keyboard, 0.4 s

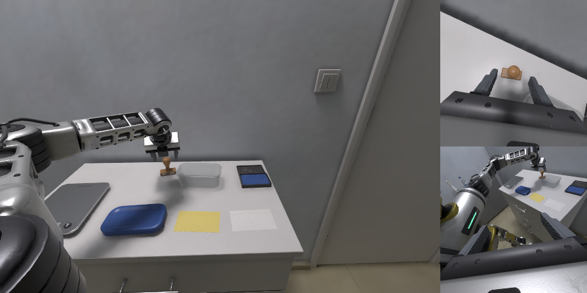R 235 100 53, -79 46 41, 52 13 85, 110. L -206 348 629, -14 83 54, 97 0 24, 66. Camera 442, 0 44 90, 100 0 0

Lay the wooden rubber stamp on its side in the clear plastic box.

L> a4 f25 w17 q1
